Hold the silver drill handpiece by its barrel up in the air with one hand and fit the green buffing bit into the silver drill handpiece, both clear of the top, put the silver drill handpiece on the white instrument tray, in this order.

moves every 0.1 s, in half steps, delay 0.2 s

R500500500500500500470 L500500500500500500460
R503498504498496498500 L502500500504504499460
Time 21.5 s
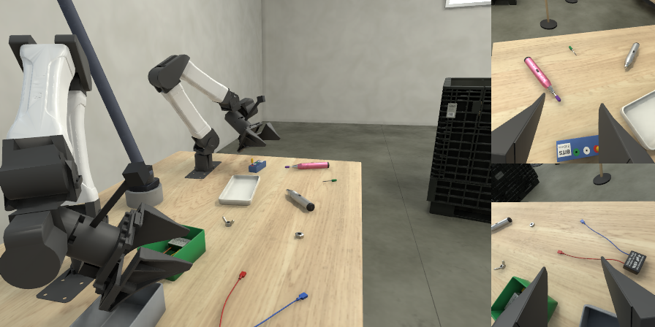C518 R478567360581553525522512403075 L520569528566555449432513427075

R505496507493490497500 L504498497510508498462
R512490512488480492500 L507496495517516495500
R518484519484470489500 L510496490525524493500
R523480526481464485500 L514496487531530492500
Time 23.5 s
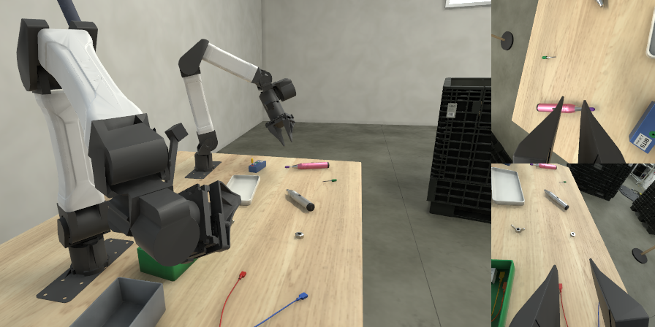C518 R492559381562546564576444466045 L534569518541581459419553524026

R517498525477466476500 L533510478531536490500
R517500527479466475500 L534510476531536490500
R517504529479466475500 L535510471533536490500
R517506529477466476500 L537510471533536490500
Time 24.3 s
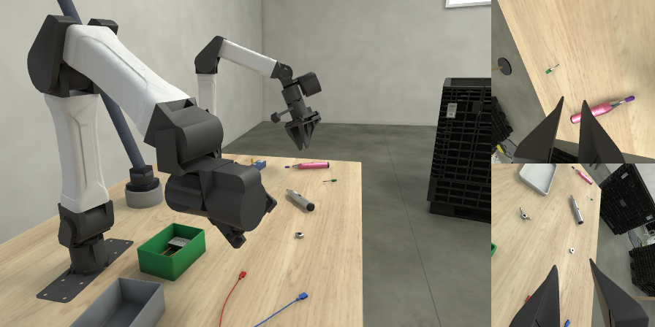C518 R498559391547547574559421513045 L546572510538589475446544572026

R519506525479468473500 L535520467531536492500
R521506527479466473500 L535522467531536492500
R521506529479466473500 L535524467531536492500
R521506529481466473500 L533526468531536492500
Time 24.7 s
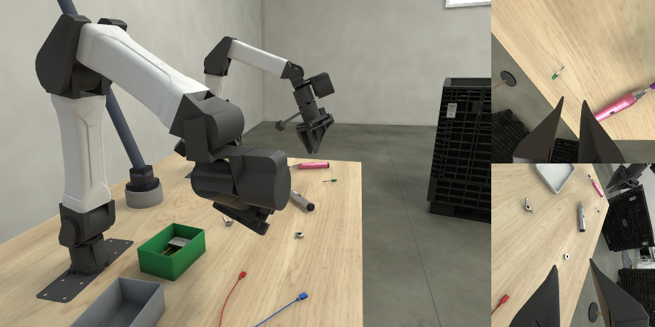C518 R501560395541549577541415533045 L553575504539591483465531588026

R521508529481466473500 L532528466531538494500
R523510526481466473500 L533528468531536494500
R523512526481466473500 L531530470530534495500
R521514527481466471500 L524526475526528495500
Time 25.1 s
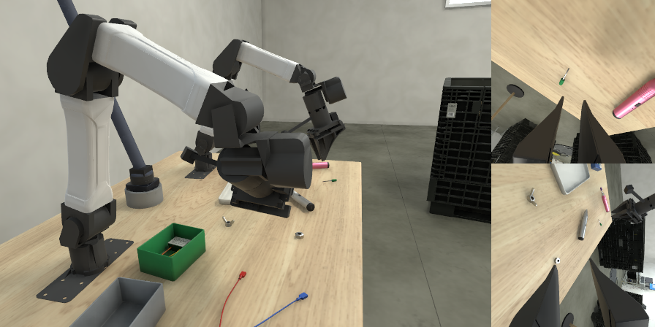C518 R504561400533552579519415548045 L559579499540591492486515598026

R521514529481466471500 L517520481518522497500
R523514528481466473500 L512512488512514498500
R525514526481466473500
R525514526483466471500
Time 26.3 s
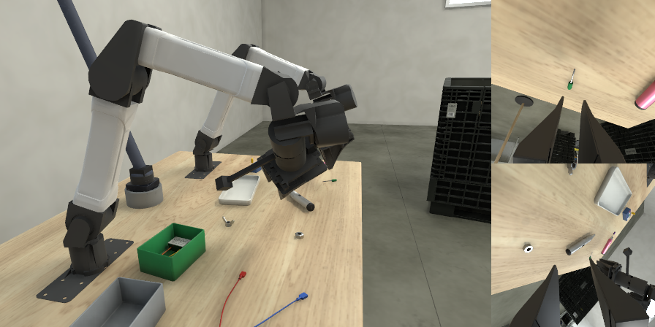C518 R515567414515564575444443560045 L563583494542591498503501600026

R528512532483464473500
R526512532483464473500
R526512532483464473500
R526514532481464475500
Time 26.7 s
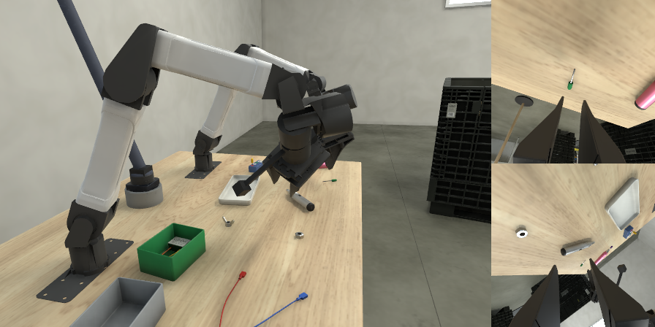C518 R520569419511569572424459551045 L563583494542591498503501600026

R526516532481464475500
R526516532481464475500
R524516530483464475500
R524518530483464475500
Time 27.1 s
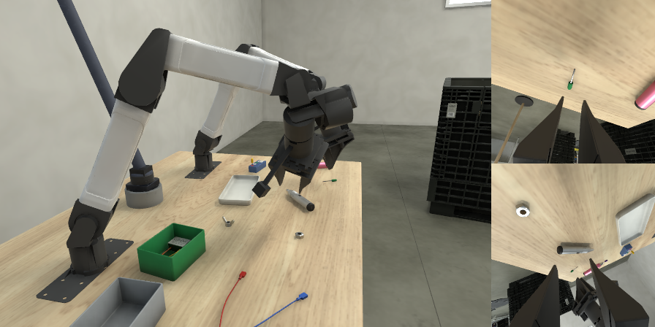C518 R524571425508575566410477537045 L563583494542591498503501600026

R524518532481464475500
R524518534481464475500
R526516534480464477500
R526518532480464477500
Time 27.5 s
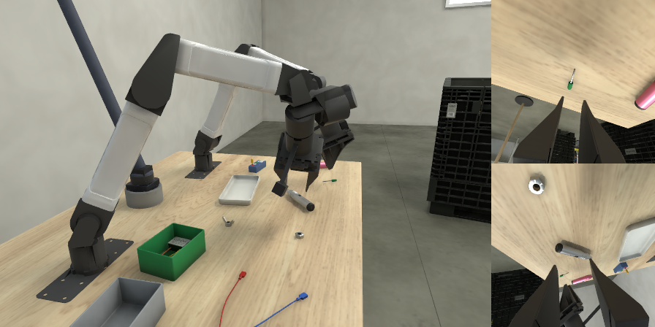C518 R528574430506580560402494518045 L563583494542591498503501600026

R526522532480462477500
R522524533478462480500
R522526533478462480500
R522524533478464480500
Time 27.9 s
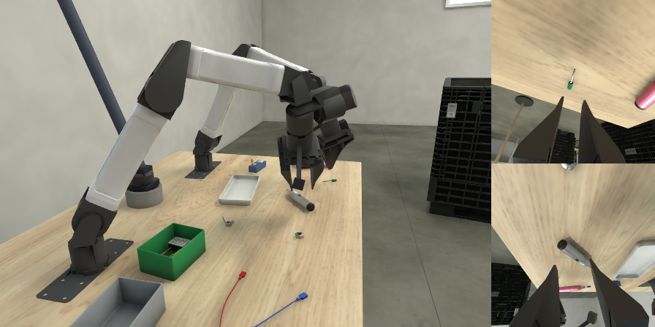C518 R532577436506586551400509496045 L563583494542591498503501600026

R517520529478466482500
R515516528483470485500
R510512523486478488500
R506508513491486494500
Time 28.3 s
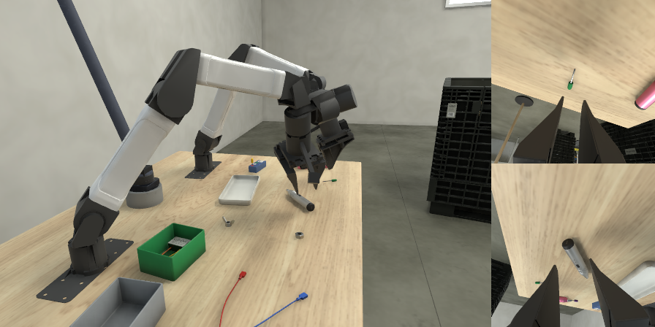C518 R536581441506591541405519473045 L563583494542591498503501600026

hold
hold
hold
R499516508500496500500 L506512497
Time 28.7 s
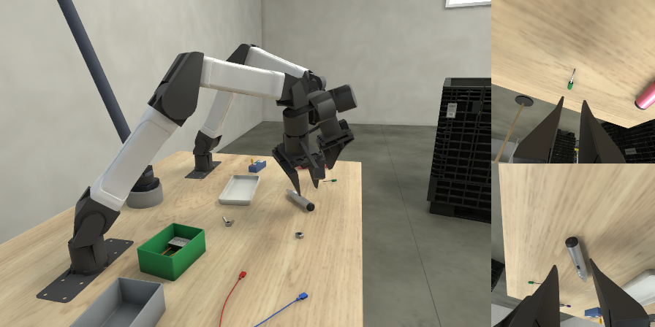C518 R537581443507592538409521465045 L563583494542591498503501600026

R500528512500492500500 L509522494502502498500
R497538515500490500500 L513528494501504496500
R494542513500490502500 L511532492501504494500
R497548515500492502500 L507538495
R502552514 L506542497
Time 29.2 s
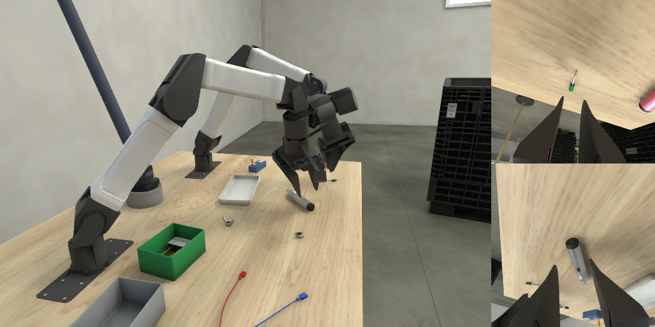C518 R537584445506592538410522462045 L564586494543590498504501600026

R504546511 L504538499
R503536508 L502530498
R503524504
R500516502 L498512498
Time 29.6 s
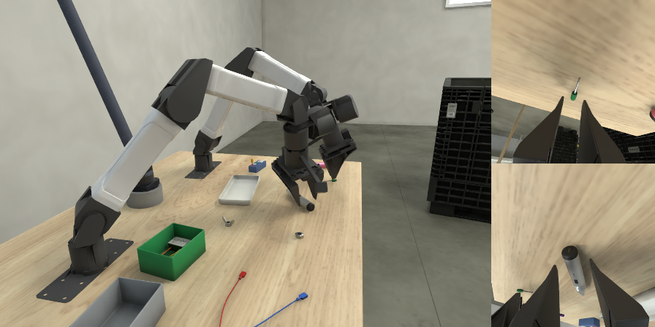C518 R537591447505592538411521460045 L566591493544590497504501600026

L498508500
hold
hold
R498510500498498502460 L496508501502500502474
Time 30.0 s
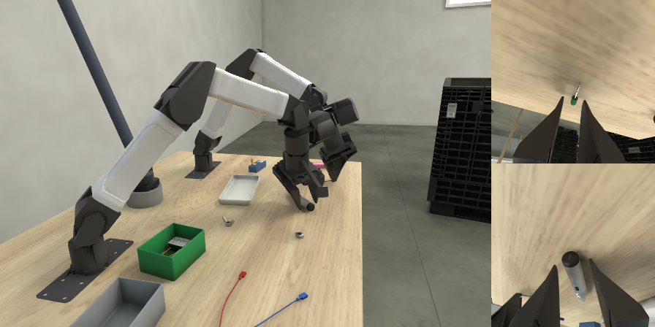C518 R537593447505592538411522460045 L566593493545589497505501600026

R498510500498498502460
R498508502500500502460
hold
hold
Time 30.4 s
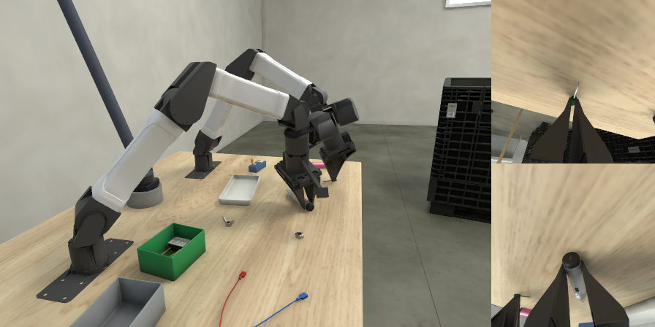C518 R537594447505592538411521459021 L566593493545589498505500600006

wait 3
L498508500500500502510
L498508500500500502508
hold
L496506499
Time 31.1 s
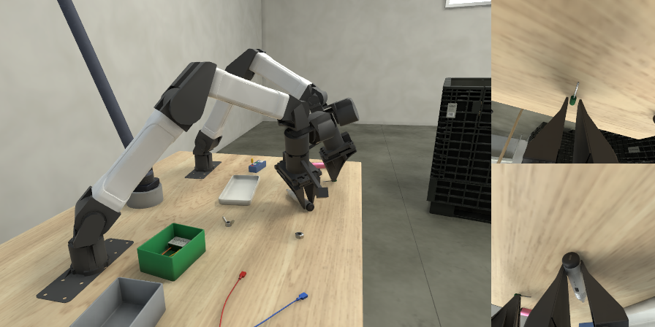C518 R537594447505592538411521459021 L566593493545589498504501600016

L498510500
L500518500
L502520498
hold
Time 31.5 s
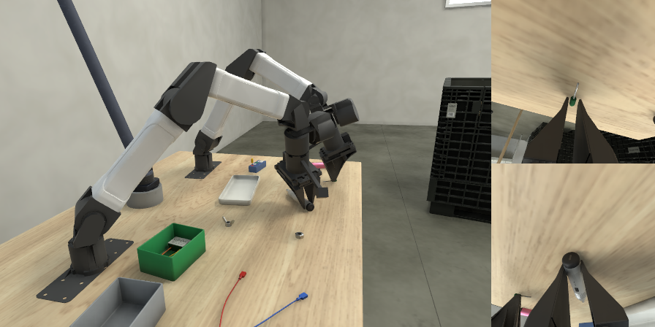C518 R537594447505592538411521459021 L566593493545589498504500600014

L501514496500502502486
hold
L502514502
hold
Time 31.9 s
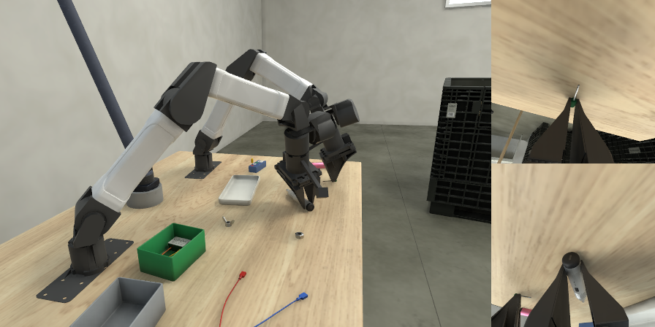C518 R537594447505592538411521459021 L566594493544590497505501600007

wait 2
R500486500 L498492500
R502460498 L496466499
R496424501500502502500 L492430499498500500500
R488394502502506502500 L486400499493498497500
R472384511507516503500 L475380498484496491500
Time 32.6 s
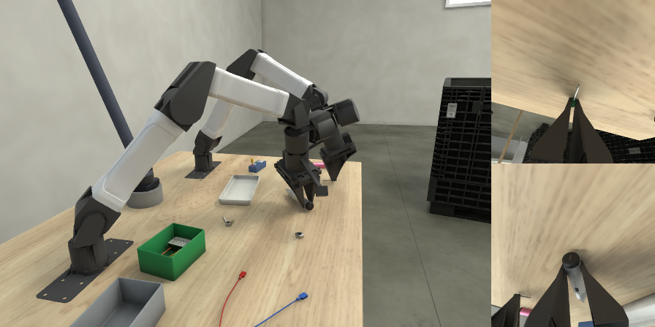C518 R537592446504592538411520460021 L566592493544590498505500600007

R454386527509526504500 L466380502475494486500
R439396545513534506500 L455390500467496484500
R431408557516538507500 L446408504461494485500
R425416556516540511500 L440422505459494487500
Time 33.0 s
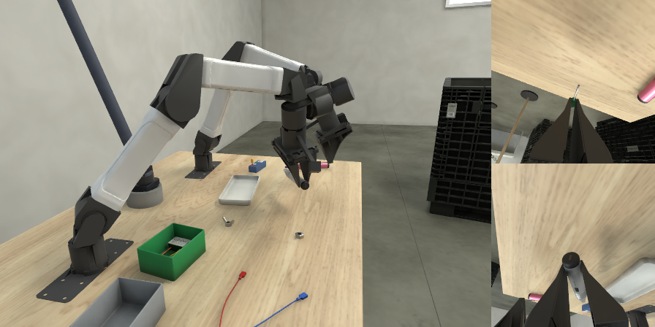C518 R533576447503592538407517467021 L562575493547588492503507600007

R422426553517542513500 L441428502457494487500
R421432549517542513500 L443428500457496485500
R421434547517542513500 L445428500456496483500
R423432546519540513500 L445428502458496483500
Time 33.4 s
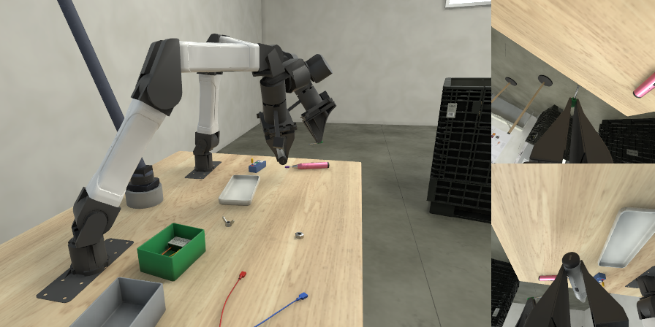C518 R520563456507589544401512491021 L553560493555580474502530595007

R427432546518540511500 L448432503458496483500
R428436541518540511500 L448432503458496483500
R430440539518540511500 L446430506458496483500
R431442533521540513500 L446428506458496483500
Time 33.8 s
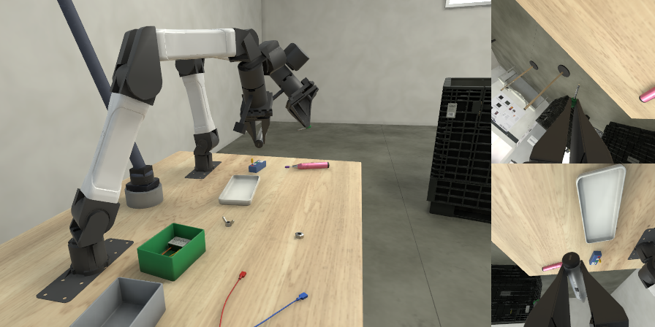C518 R507553464510586550401502516021 L544548493563565457504552585007

R434444530521540513500 L449430509458496481500
R438444527520540511500 L451434509458494481500
R442444529520540511500 L451438509458494483500
R446444528522540510500 L449440509458496483500
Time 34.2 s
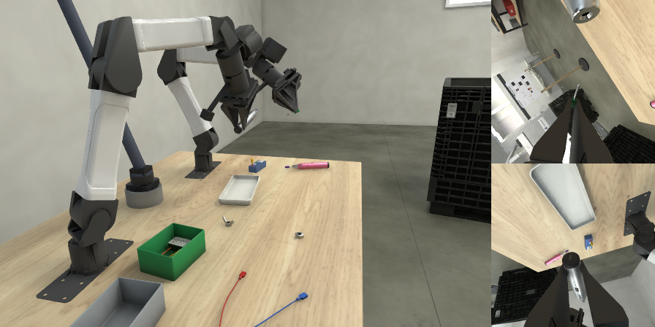C518 R494545469515582555408491539021 L535535495570546445508571570007

R452446525522538510500 L447440511458496481500
R455452522522538510500 L446442514458496481500
R459458520522536510500 L443444512458496481500
R468466514519528507500 L439448509460496483500
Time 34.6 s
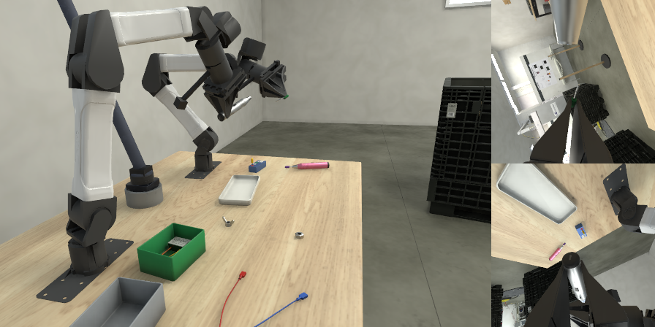C518 R485537473522578558421479558021 L526525496576524439515585551007

R477474510515520503500 L434458504465498484500
L440478494474500488500
L454496490
L472504491
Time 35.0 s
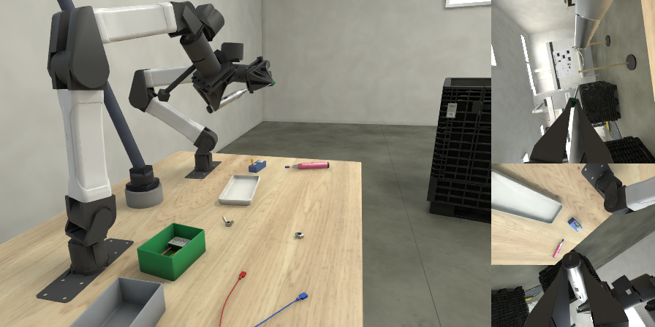C518 R478533475528574561434469569021 L516515498578501438524592531007

hold
hold
hold
L489508494500500502500
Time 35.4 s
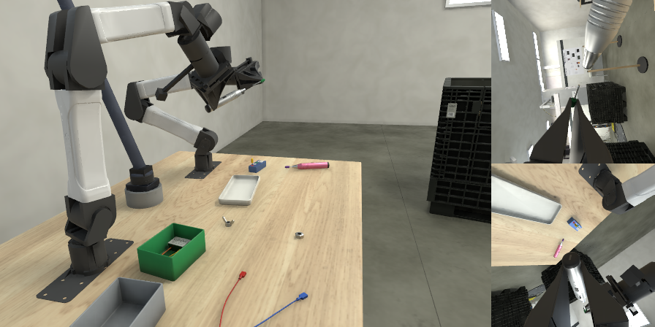C518 R478533475528574561436468569021 L510515496578494438527593525007

L480512489502500502500
L476516490504500501500
L479516494504500501500
L485514495504500501500
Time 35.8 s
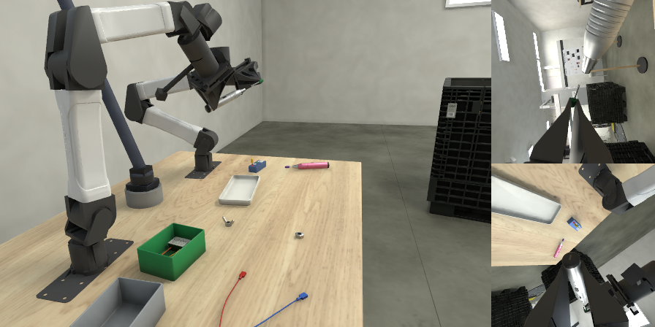C518 R478533475528574561436468569021 L508515495578495438527593526007

L489510496
L493506497502502502500
hold
hold
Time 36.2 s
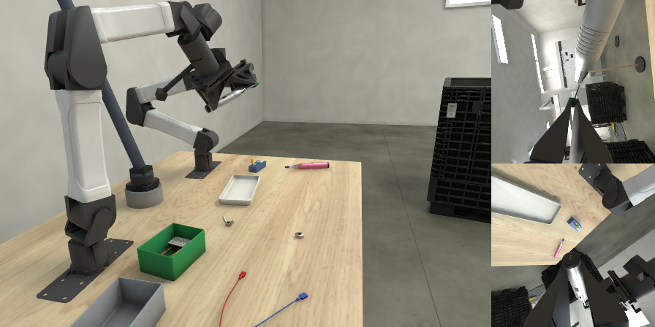C518 R478533475528574561436468569021 L505517494578496438527592528007

hold
L498498498500498498500
L498494498500496498500
hold
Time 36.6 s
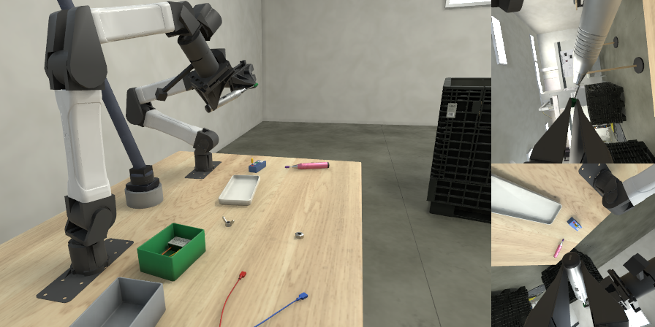C518 R478533475528574561436468569021 L505517494578497437526592528007

L498498498
hold
hold
hold
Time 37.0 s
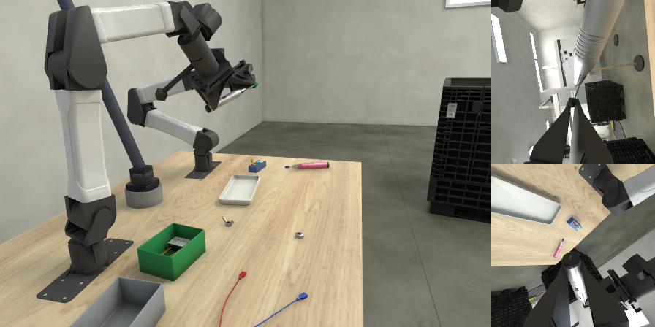C518 R478533475528574561436468569021 L505517494579496439526593528007

L496496499
L491496496500500498500
L491496496
L491496496500502498500
L493498495
